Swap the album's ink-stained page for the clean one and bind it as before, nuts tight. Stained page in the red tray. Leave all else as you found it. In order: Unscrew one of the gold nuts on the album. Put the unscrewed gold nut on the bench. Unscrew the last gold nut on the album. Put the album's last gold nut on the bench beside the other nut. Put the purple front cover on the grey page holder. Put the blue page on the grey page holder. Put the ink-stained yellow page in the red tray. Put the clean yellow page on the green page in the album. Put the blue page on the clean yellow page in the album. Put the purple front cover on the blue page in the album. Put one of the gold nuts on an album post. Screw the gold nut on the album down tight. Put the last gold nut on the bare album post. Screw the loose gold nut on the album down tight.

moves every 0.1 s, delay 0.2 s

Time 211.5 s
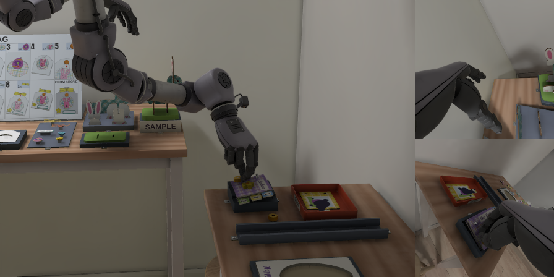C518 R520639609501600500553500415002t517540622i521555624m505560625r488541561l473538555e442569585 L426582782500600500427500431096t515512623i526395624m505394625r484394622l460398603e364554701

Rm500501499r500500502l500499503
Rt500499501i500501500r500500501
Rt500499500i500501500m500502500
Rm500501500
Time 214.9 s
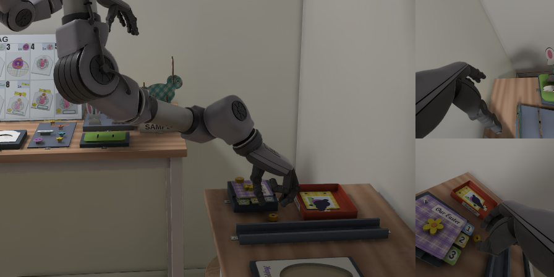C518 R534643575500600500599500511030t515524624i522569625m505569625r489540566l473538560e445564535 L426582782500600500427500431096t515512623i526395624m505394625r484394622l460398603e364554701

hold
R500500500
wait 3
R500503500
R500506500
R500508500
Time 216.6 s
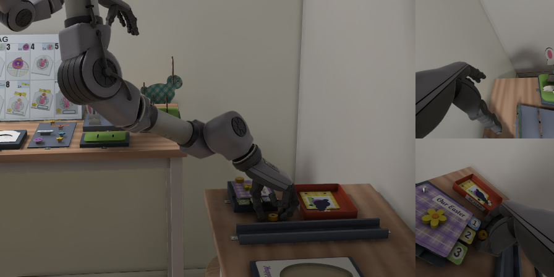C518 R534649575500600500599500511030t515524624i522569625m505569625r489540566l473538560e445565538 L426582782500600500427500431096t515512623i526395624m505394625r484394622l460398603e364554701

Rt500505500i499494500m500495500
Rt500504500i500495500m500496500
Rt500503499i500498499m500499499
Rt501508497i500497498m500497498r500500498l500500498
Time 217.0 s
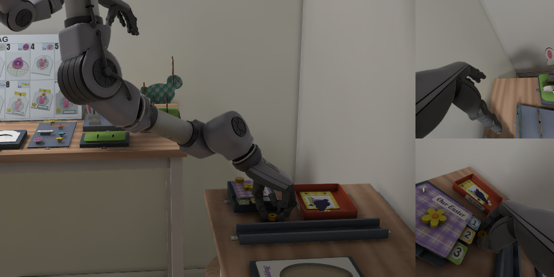C518 R534649575500600500599500511015t515531625i522562626m505562626r489540566l473538560e445565538 L426582782500600500427500431096t515512623i526395624m505394625r484394622l460398603e364554701

Rm500497498r500500497
Rl500500497
Ri500496499m500496499r500500497
Rr500500497l500500498
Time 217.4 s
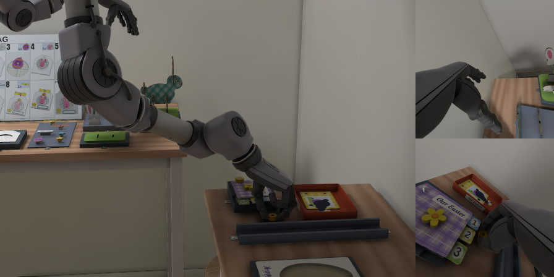C518 R534649575500600500599500511014t515533624i522562625m505561625r489540564l473538558e445565538 L426582782500600500427500431096t515512623i526395624m505394625r484394622l460398603e364554701

Rl500500498
Rr500500497l500500498
R500497500
R500492500r500501497l500501498
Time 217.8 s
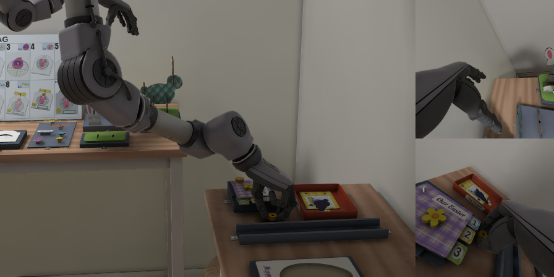C518 R534649575500600500599500511013t515533624i522561625m505561625r489540561l473538555e445565538 L426582782500600500427500431096t515512623i526395624m505394625r484394622l460398603e364554701

R500484500
R501476500
R501472501500498500500r500501499l500501498
R500472503500494500500
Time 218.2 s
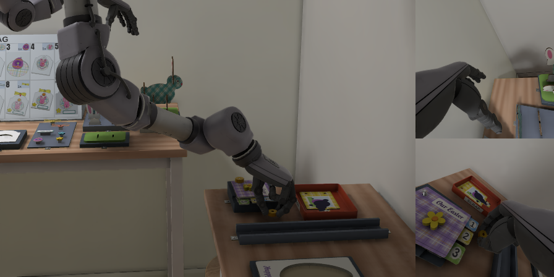C518 R534644575500600500599500511013t515533624i522561625m505561625r488541557l473539553e445563534 L426582782500600500427500431096t515512623i526395624m505394625r484394622l460398603e364554701

R499479510500485500500
R500489518500472500500
R500497523500464500500
R500500525500461500500t501508498i500496499m500495498r500501499l500501500
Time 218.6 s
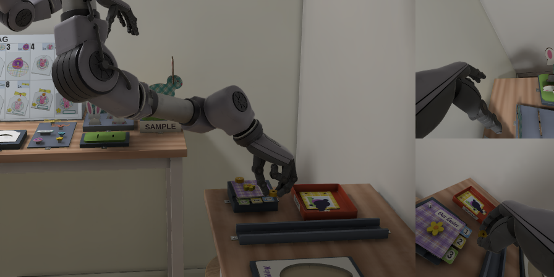C518 R534634578500600500596500526013t515533624i522561625m505561625r488542557l472540551e447560528 L426582781500600500427500431096t515512623i526395624m505394625r484394622l460398603e364554701

R500500525500460500500t501509498i500495499
R501499526501460500500t501511498i500494499m500494498
R501499526501460501500
R500500526500460501500t501511497
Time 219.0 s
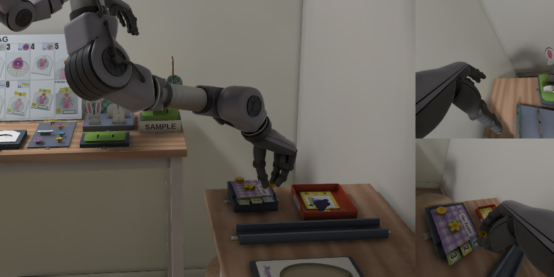C518 R534634588500600499567500574013t515533624i522561625m505561625r488543556l472540551e455559529 L426582782500600500427500431096t515512623i526395624m505394625r484394622l460398603e364554701

R500500525500460501500
R500500525501461501500
R500499525501462501500
R500500526500462501500
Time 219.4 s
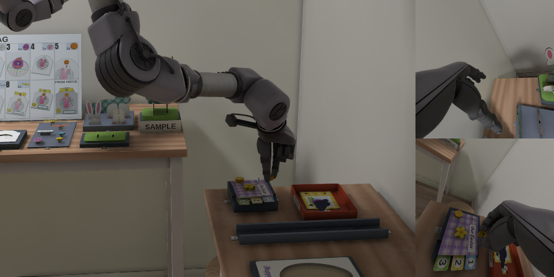C518 R534634599500600499515501599013t515533624i522561626m505560625r488543556l472540551e468559538 L426582782500600500427500431096t515512623i526395624m505394625r484394622l460398603e364554701

R500503521500469501500
R500507513500481501500
R499508505500491500500
hold
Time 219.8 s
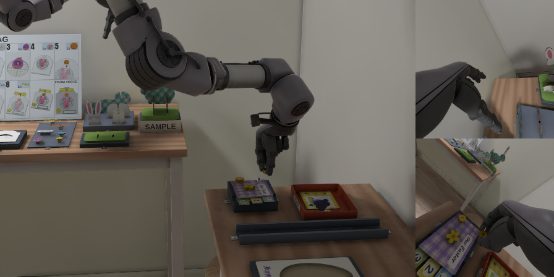C518 R534635608500600500467500594013t515533624i522561626m505560625r488543556l472540551e477560555 L426582782500600500427500431096t515512623i526395624m505394625r484394622l460398603e364554701

hold
hold
hold
hold
hold
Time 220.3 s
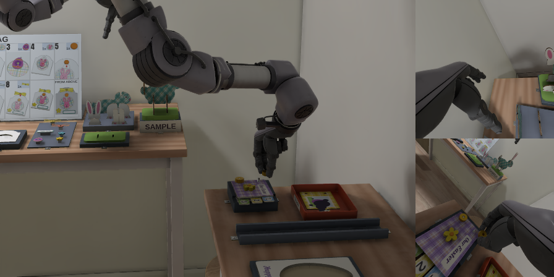C518 R533636609500600500462500593013t515533624i522561626m505560625r488543556l472540551e477560556 L426582782500600500427500431096t515512623i526395624m505394625r484394622l460398603e364554701

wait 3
R499500500
R498500500
R496501500
R496501500
R495501501
R496500501
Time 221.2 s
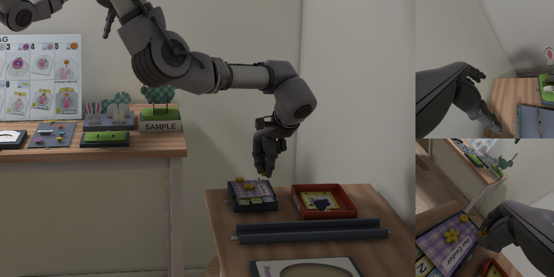C518 R532637609500600500462500593013t515533624i522561626m505560625r488543556l472540551e476561556 L426582782500600500427500431096t515512623i526395624m505394625r484394622l460398603e364554701

R495500500
R495501500
R495501500
R496501501
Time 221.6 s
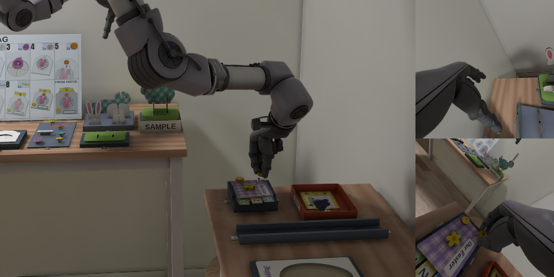C518 R530637609500600500462500593013t515533624i522561626m505560625r488543556l472540551e474561555 L426582782500600500427500431096t515512623i526395624m505394625r484394622l460398603e364554701

R498501500
R499502500
R500504500
R500505501
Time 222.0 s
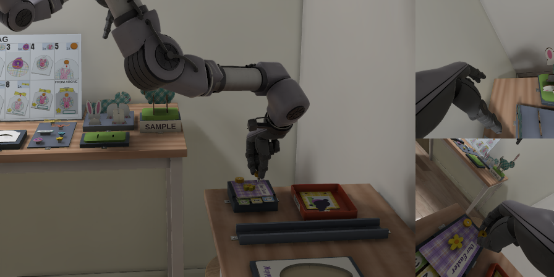C518 R529637609500600500462500593013t515533624i522561626m505560625r488543556l472540551e473562554 L426582782500600500427500431096t515512623i526395624m505394625r484394622l460398603e364554701

R500505500
R500504500
R500503500t500508497i500495498m500495497
hold
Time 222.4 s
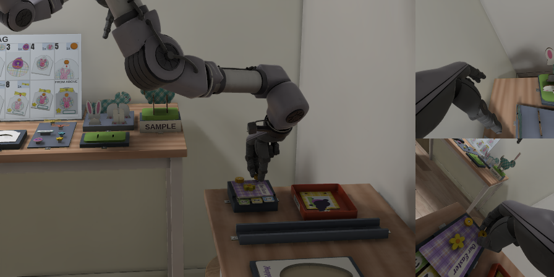C518 R529640609500600500462500593013t515533624i522561626m505560625r488543556l472540551e474562556 L426582782500600500427500431096t515512623i526395624m505394625r484394622l460398603e364554701

Rt500507498i500496499m500496498
Ri500497499m500497499
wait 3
R500500500499516501500t500508498i500496499m500496498
R500501500499532501500t500509498m500495498
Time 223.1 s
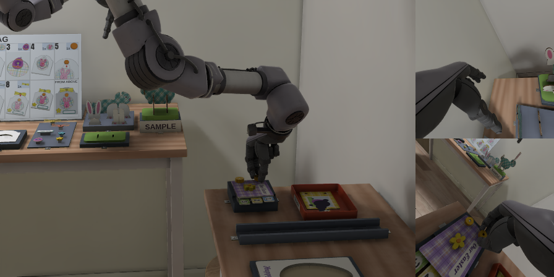C518 R529640609500600500462500593013t515532624i522561625m505561625r488543556l472540551e474562556 L426582782500600500427500431096t515512623i526395624m505394625r484394622l460398603e364554701

R498501499500544500500t501510497i500495499
R498501500500552499500t502511497m500494498
R498501500500554499500t502512496i500494498m500493497
R498500501500552499500t502513496i500493498
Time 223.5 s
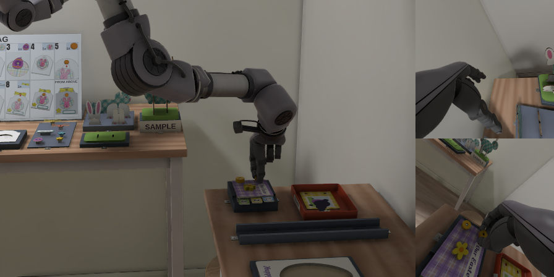C518 R529640609499600499511501599013t514533624i522561625m505561625r488543556l472540551e460565547 L426582782500600500427500431096t515512623i526395624m505394625r484394622l460398603e364554701

R498500501500552499500m500492497
R498501501500552499500t503512496
R499501502500551499500
R499501502499551499500
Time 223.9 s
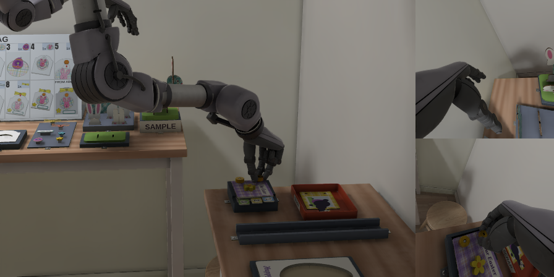C518 R528640609499600500578501563012t514534624i522561625m505561625r488543556l472540551e444569554 L426582782500600500427500431096t515512623i526395624m505394625r484394622l460398603e364554701

R499501502499552499500
R499500502499554499500
R499500502499556500500
R500501502499558500500
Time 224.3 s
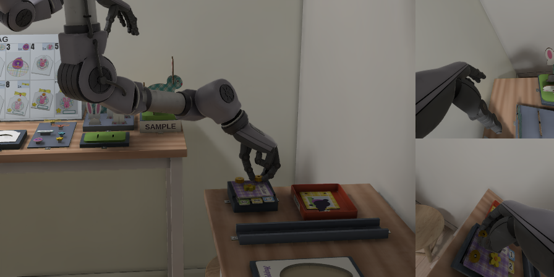C518 R529640610499600501600501492012t515534624i522561626m505561625r488543556l472540551e439571569 L426582781500600500427500431096t515512623i526395624m505394625r484394622l460398603e364554701

R500500501499555500500t501507498i500496498m500496498
R499500501499546500500t500501500i500499500m500499500
R499500501499527500500t500499500i500501500m500501500
R499500501499499501500m500501500
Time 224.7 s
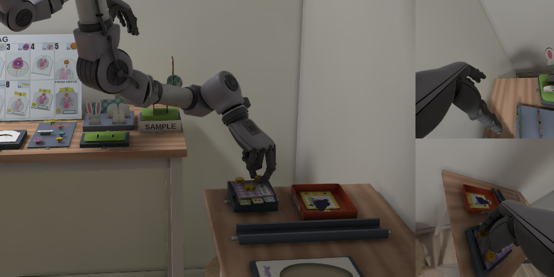C518 R529640610500600501564501423013t515533624i522561625m505561625r488543556l472540551e449569586 L426582782500600500427500431096t515512623i526395624m505394625r484394622l460398603e364554701

R499500500499473501500i500501500m500501500
R499500499500455500500t500499500i500501500m500501500
R499500499500446500500t500496500i500504500m500505500
R499500499500444500500t500495500i500504500
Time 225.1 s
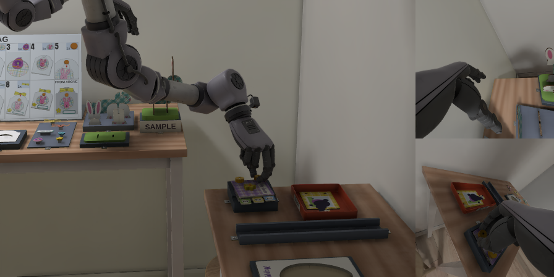C518 R529640611499600500573500431016t515532624i522564626m505562625r488543556l472540551e444570580 L426582782500600500427500431096t515512623i526395624m505394625r484394622l460398603e364554701

R500499499501443500500t500498500m500503500
R501499498501445500500t500499500r500498504l500498503
R501499499501446499500r500497506l501498505
R501499500501447499500t500499500i500499499r500497507l501498506
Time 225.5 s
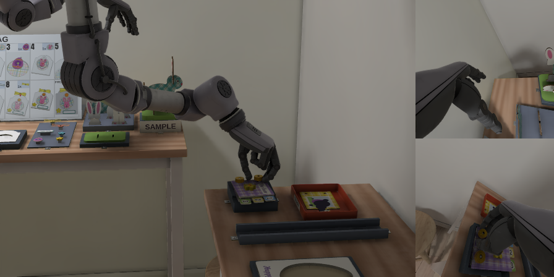C518 R528640610499600499600501506024t515528624i522568626m505567625r488543556l472540551e439571563 L426582782500600500427500431096t515512623i526395624m505394625r484394622l460398603e364554701

R501498499501449500500r500499506
R502498499501448501500l500499503
R502498500501447501500
R502499500502446501500r500500501
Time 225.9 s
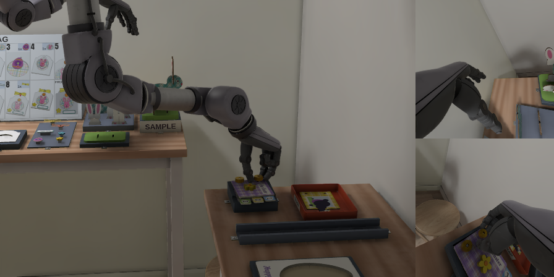C518 R528640609500600498568501573025t515527624i522567625m505567625r489540564l473538558e449568550 L426582782500600500427500431096t515512623i526395624m505394625r484394622l460398603e364554701

R502499500502444501500
R502498500501444501500
R502498501501443501500m500499500l500500501
R502498501501443501500t500504500i500497500m500495500
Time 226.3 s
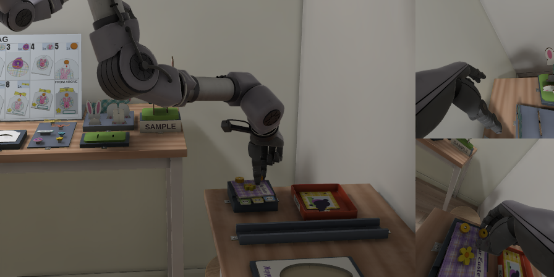C518 R529640609501600499495501600025t515527624i522567625m505567625r489540565l473537559e469563552 L426582781500600500427500431096t515512623i526395624m505394625r484394622l460398603e364554701

R502498501500443501500
R501498502500451501500i500496500m500495500
R500498502500463502500t500503500i500496500m500495500
R500499500499490501500t500503500i500496500
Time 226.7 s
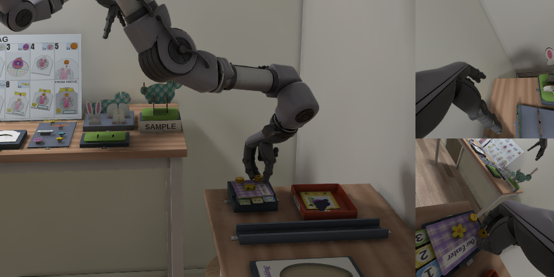C518 R530640609501600500424501565018t515530624i522564625m505563625r489540566l473537560e484557573 L426582782500600500427500431096t515512623i526395624m505394625r484394622l460398603e364554701

R500499500499517500500t500501500i500500499m500499500
R499501498499538500500t501505498i500498499m500498498r500501499l500500499
R500501498500550500500t501510497i500496499m500496498r500500497l500500497
R499500499500556500500t502512496i500494498m500495497
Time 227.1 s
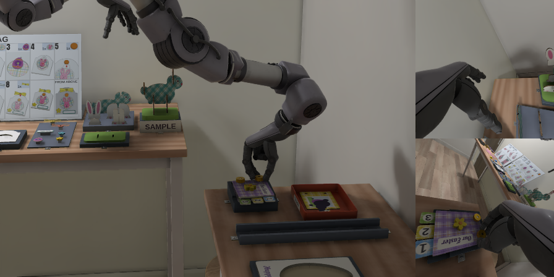C518 R530640609500600500423501563015t515531624i522563625m505559626r489540565l473537560e482559569 L426582782500600500427500431096t515512623i526395624m505394625r484394622l460398603e364554701

R497500500501557500500i499493498m500496498r500500497l500500497
R497500501501557500500t502511497i499492498m500495498r500500497l500500498
R498500501501556500500l500500498
R498500501501555499500m500496499r500500497l500500498
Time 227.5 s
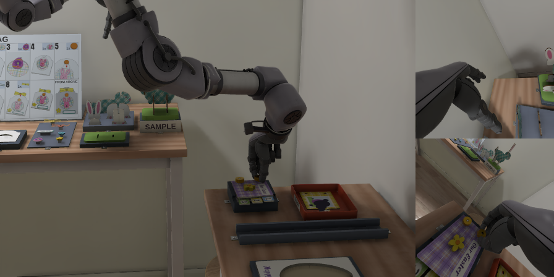C518 R530640609500600498493501600012t514533623i522563625m505558624r489540562l473537556e465564549 L426582782500600500427500431096t515512623i526395624m505394625r484394622l460398603e364554701

R498500502501553499500i499493498l500500498
R498500502500551499500r500501497l500501498
R499500502500550499500
R499501502499550499500
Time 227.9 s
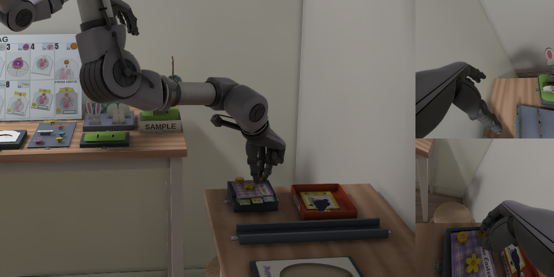C518 R529640609499600500566501575012t514533623i522562625m505558624r489540559l473537554e447569551 L426582781500600500427500431096t515512623i526395624m505394625r484394622l460398603e364554701

R499501503499551499500t503511497r500501499l500501498
R500500503499554499500
R500500503499556499500
R501500502499557499500r500501499l500501499
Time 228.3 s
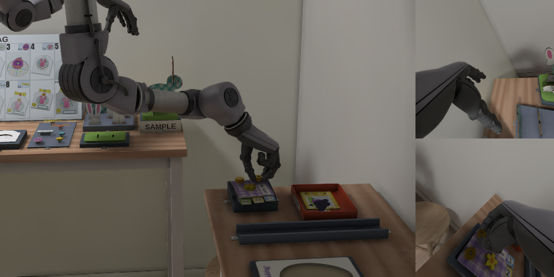C518 R529640610499600500599501510012t515533624i522562625m505557624r488541557l473539552e440571565 L426582781500600500427500431096t515512623i526395624m505394625r484394622l460398603e364554701

R502499502499557499500
R502499502499553500500t501507498i500496499m500498499
R502499502499543500500t500501500i500499500m500499500r500499501l500499500
R502499501498526500500t501500500i500501500m500501500
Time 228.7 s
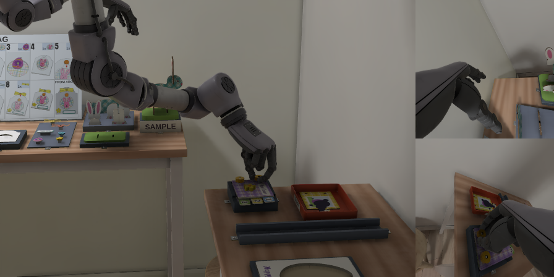C518 R529640610500600501575501434012t515533624i522562625m505557624r488543556l472540551e447569583 L426582782500600500427500431096t515512623i526395624m505394625r484394622l460398603e364554701

R501499501499500500500t501500500i500501500m500501500
R500500501500474500500t501500500i500502500m500501500
R499501500500456500500i500502500m500501500
R500500500500447500500t500496500i500504500m500504500
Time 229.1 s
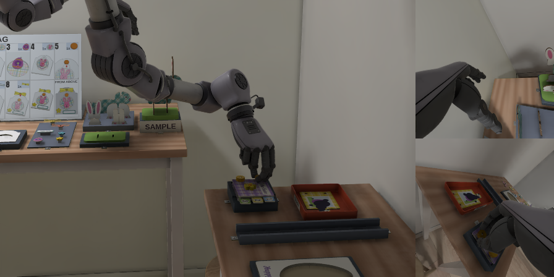C518 R529640610500600500560500420015t515531624i522563625m505559625r488541557l473539551e448569584 L426582782500600500427500431096t515512623i526395624m505394625r484394622l460398603e364554701

R500499500500444500500m500504499
R500499499501444500500t500497499i500501500
R500500498501445500500t500500499r500500501l500500501
R500499498501447500500t501500500m500503501r500499505l500499504
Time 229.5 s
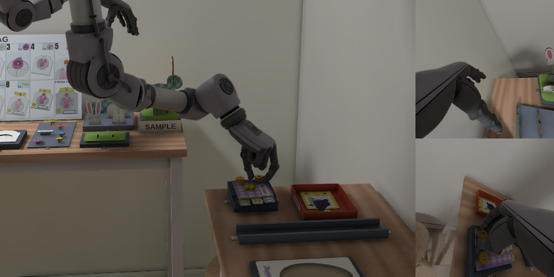C518 R529640610499600499599501484022t515528624i522567625m505563624r488541557l473539551e440571567 L426582782500600500427500431096t515512623i526395624m505394625r484394622l460398603e364554701

R500499499501448500500t500500501m500503501r500499505l500499505
R501500499501449500500t500499501i500501500r500499506l500499505
R501500499501449501500r500500505l500500505
R501499500501449501500
